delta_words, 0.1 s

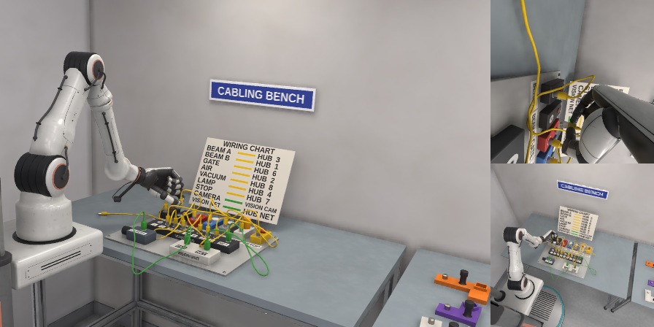R -211 583 1795, 85 51 -15, 17 0 98, 0, tips 26 51 154, 26 80 157, 9 64 89, -14 62 79, -31 60 71. Base. Camera 671, 1 22 97, 100 -6 0

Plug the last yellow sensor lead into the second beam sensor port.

R right 0t502511495i501490495m500500500r500500500l500500499 B500500500
